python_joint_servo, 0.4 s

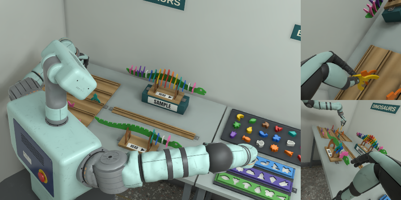R joints 95 58 -129 70 -149 -69 -69, 499 -235 172, -32 32 -89, 41 89 17, 81, tips 13 -10 103, 18 89 104, 3 90 105. L joints 17 50 16 82 69 -85 24, 489 562 146, 0 2 -100, -98 -21 0, 0, tips 13 -32 104, 14 -45 105, 6 -37 56. Torso joints 312. Base. Camera -416 -813 1354, 54 53 -65, 74 -67 7
right.servo_j([1.650, 1.012, -2.255, 1.221, -2.599, -1.205, -1.209])
right.gripper.move(0.081)
right.move_thumb(0.013, -0.010, 0.103)
right.move_index(0.018, 0.089, 0.104)
right.move_middle(0.003, 0.090, 0.105)
left.servo_j([0.297, 0.870, 0.285, 1.428, 1.196, -1.491, 0.419])
left.gripper.move(0.000)
left.move_thumb(0.013, -0.032, 0.104)
left.move_index(0.014, -0.045, 0.105)
left.move_middle(0.006, -0.037, 0.056)
torso.move(0.312)
base.move(0.000, 0.000, 0.000)

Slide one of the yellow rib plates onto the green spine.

right.servo_j([1.653, 1.015, -2.256, 1.224, -2.600, -1.204, -1.208])
left.servo_j([0.303, 0.855, 0.215, 1.690, 1.367, -1.671, 0.483])
left.move_thumb(0.013, -0.036, 0.103)
left.move_index(0.015, -0.041, 0.104)
left.move_middle(0.005, -0.037, 0.056)
torso.move(0.311)
